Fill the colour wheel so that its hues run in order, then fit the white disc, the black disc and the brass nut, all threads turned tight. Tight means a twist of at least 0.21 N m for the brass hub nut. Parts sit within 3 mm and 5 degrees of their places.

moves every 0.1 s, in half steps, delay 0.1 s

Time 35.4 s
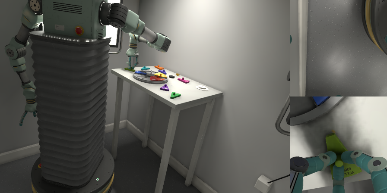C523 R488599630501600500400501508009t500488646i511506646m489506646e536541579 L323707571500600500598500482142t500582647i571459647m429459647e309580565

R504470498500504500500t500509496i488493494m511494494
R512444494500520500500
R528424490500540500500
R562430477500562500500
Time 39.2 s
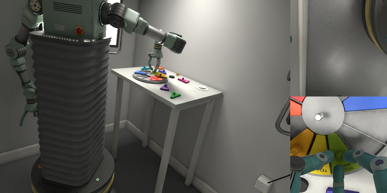C523 R533589612501600500466501594019t500483646i515509646m485509646e555532545 L323707571500600500598500482142t500582647i571459647m429459647e309580565

R528468388m499501500
R534488372
R534496368
R534496370500502502500
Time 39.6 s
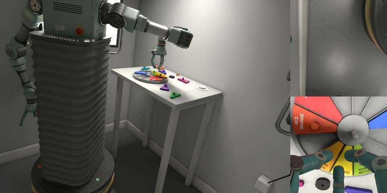C523 R539585591501600500466500594021t500481646i516510646m484509646e559518524 L323707571500600500598500482142t500582647i571459647m429459647e309580565

R532496370
R532496372e479344416
R534496372e467364426
R534496370e461386429
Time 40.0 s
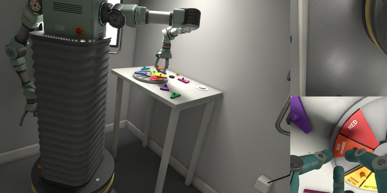C523 R544585571500600500466500594021t500481646i516510646m484509646e557490509 L323707571500600500598500482142t500582647i571459647m429459647e309580565

R536498369
R534498370
R534498370
R534498370
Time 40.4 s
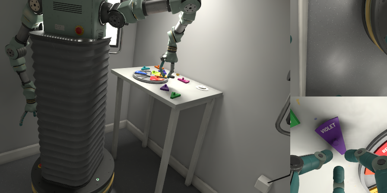C523 R550585548500600500467500594021t500481646i516510646m484509646e549474497 L323707571500600500598500482142t500582647i571459647m429459647e310580565

R534500372
R532512380
R527524396
R517534430
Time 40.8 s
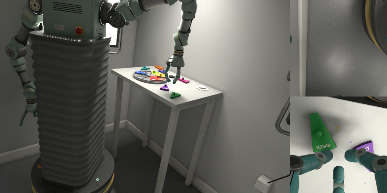C523 R556586526500600500467500594021t500481646i516510646m484509646e543468490 L323707571500600500598500482142t500582647i571459647m429459647e310580565

R508534466
R502524490500498500500
hold
hold
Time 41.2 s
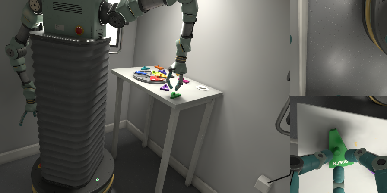C523 R558592519500600500466500594021t500481646i516510646m484509646e544471489 L323707571500600500598500482142t500582647i571459647m429459647e310580565

hold
R498504500
R500512500
R502526500
